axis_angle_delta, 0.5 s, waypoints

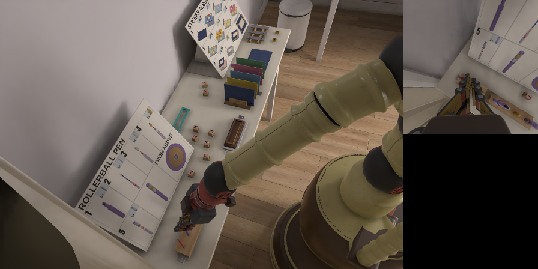R 452 423 147, 33 34 -88, 72 -69 0, 2. Camera 180 545 997, 39 -40 -83, -82 -56 -11

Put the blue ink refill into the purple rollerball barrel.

position: 0.2 -1.4 13.1; rotation: -0.07 -0.10 -0.99 1.5; gripper: 0.0
